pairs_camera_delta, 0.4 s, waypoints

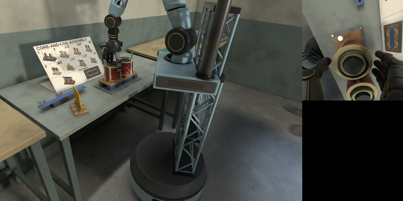R -256 -240 1215, -12 83 55, -62 -50 61, 128, tips 0 -77 176, 30 74 178, 0 75 178, -30 74 178. Base. Camera 1394, 8 -85 -53

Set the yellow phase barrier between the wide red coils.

position x=+4 y=-59 z=-42 rotation rx=+0.6 ry=+0.4 rz=+0.3 grip=+1 thumb thumb_x=+0 thumb_y=+0 thumb_z=+0 index index_x=+0 index_y=+0 index_z=+0 middle middle_x=+0 middle_y=+0 middle_z=+0 ring ring_x=+0 ring_y=-1 ring_z=+0 | base forward=+0 left=+0 turn_left=-0.1
